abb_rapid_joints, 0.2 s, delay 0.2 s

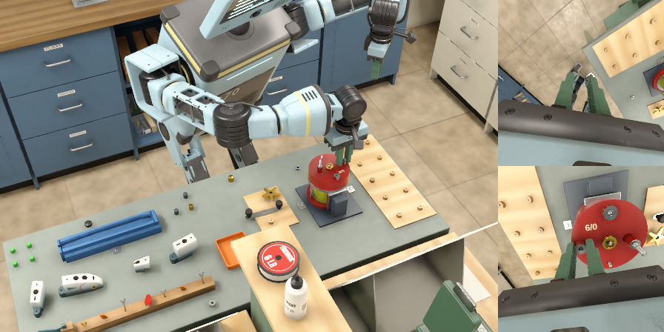R joints 127 2 -94 73 -78 89 -97, 519 49 137, 0 1 -100, -21 -98 -1, 17. L joints 144 71 -92 125 -68 105 -96, 368 327 221, 0 0 -100, 47 -88 0, 23. Torso joints 412. Base. Camera 1381 -948 1424, -56 43 -71, 62 78 -2
T_ROB_R: MoveAbsJ [127.2,1.9,-94.1,73.2,-78.3,89.3,-97.2], vmax, fine, tool0;
T_ROB_R: g_MoveTo 16.8;
T_ROB_L: MoveAbsJ [143.9,71.2,-91.8,125.1,-68.1,104.7,-95.5], vmax, fine, tool0;
T_ROB_L: g_MoveTo 22.8;
Set_torso [412.0];
Set_base [0.0,0.0,0.0];

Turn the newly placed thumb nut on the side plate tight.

T_ROB_R: MoveAbsJ [128.9,1.8,-96.4,73.4,-76.3,87.8,-43.6], vmax, fine, tool0;
T_ROB_R: g_MoveTo 0.0;
